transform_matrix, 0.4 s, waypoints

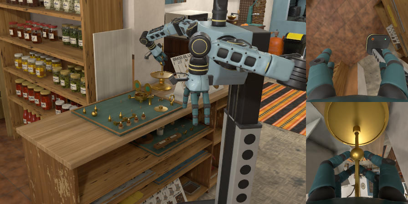R 135 -773 191, -60 -20 -77, 31 -95 1, 25, tips 18 -20 131, 19 21 131, -19 6 126, -19 -6 126. L 263 428 336, 0 0 -100, 0 -100 0, 112, tips 19 66 131, 19 -66 131, -19 -66 131, -19 66 131. Base. Camera 552 1350 751, -15 -92 -37, -99 16 1
right matrix: 0.735 0.310 -0.603 0.135 0.236 -0.951 -0.201 -0.773 -0.635 0.005 -0.772 0.191; gripper: 0.025; thumb: 0.018 -0.020 0.131; index: 0.019 0.021 0.131; middle: -0.019 0.006 0.126; ring: -0.019 -0.006 0.126
left matrix: 1.000 0.000 -0.001 0.263 0.000 -1.000 0.000 0.428 -0.001 0.000 -1.000 0.336; gripper: 0.112; thumb: 0.019 0.066 0.131; index: 0.019 -0.066 0.131; middle: -0.019 -0.066 0.131; ring: -0.019 0.066 0.131
base: 0.000 0.000 0.000

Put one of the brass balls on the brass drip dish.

right matrix: 0.740 0.313 -0.596 0.136 0.238 -0.950 -0.204 -0.773 -0.630 0.009 -0.777 0.143; gripper: 0.010; thumb: 0.018 -0.004 0.125; index: 0.019 -0.004 0.120; middle: -0.019 -0.001 0.123; ring: -0.019 0.001 0.123
